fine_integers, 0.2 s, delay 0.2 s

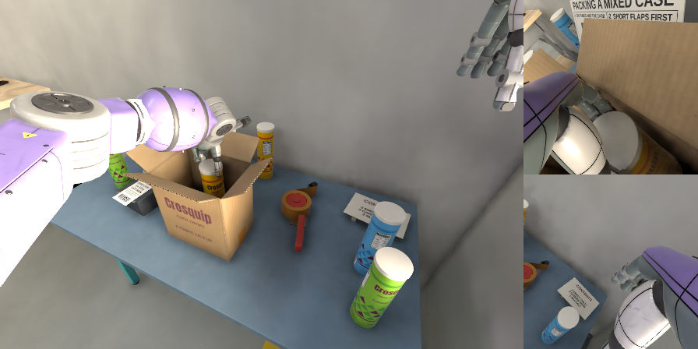R 490 -112 592, 0 0 -100, 100 0 0, 96, tips 15 -12 123, 21 106 124, 4 106 125, -13 107 122. L 641 375 243, -2 -3 -100, -49 -87 4, 62, tips 15 -7 124, 24 -85 125, 6 -85 125, -10 -42 56. Base. Head 20 38. Camera 136 30 679, 74 27 -62, 34 -94 0
49036,-11184,59155,22184,22204,-1,9600,1492,-1203,12306,2112,10564,12424,394,10632,12533,-1255,10667,12163,64073,37494,24322,30006,-7883,-210,6228,1507,-739,12437,2360,-8476,12549,583,-8457,12535,-982,-4233,5618,0,0,0,3479,6637

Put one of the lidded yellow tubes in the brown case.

49008,-11195,59177,22183,22205,4,9600,1492,-1200,12307,2112,10562,12425,393,10631,12533,-1256,10666,12164,64078,37515,23983,30017,-7882,-188,4744,1607,-1089,12437,2360,-8226,12549,583,-8258,12535,-977,-4154,5649,1,0,0,3464,6621
